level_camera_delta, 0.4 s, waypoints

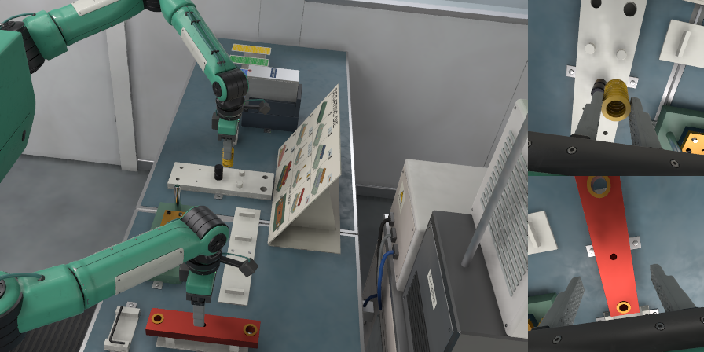R -57 937 718, 0 100 -1, -9 -1 -100, 78. L -30 929 1230, 0 100 1, -9 1 -100, 30. Base. Camera 1070, 5 63 77, 100 -7 0

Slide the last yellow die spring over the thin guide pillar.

R500500500 L405434387500500500470 B500500500
